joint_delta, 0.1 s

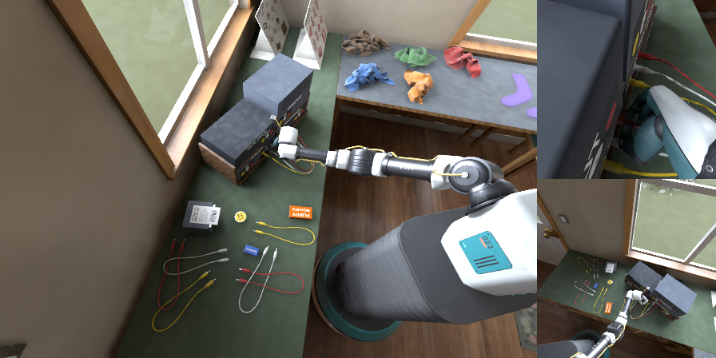R joints 30 40 45 10 -71 134, 435 -692 47, 55 -12 -83, -72 -56 -40, 0, tips 16 37 105, 18 57 108, 6 45 63, -10 43 56, -22 42 51. Torso joints 366. Base. Camera 638 12 1054, -13 -46 -88, -98 21 3

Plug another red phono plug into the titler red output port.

R522498473491515489500t506524483i507474478m500500500r500500500l500500500 B500500500
